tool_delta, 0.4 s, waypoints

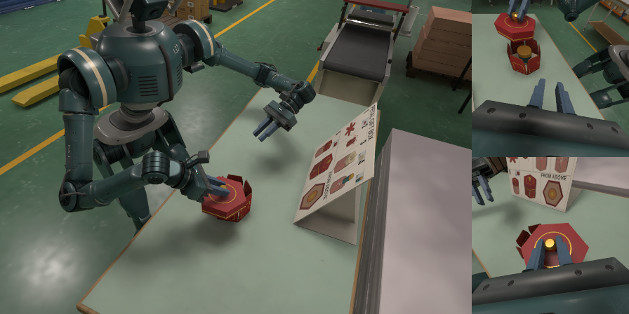R 14 616 610, 76 57 31, 37 0 -93, 23. L 129 606 859, -68 58 -45, -55 0 83, 22. Base. Camera 771, 5 63 77, 100 -8 0

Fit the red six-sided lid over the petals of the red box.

R529449543518500488478 L500500500 B500500500
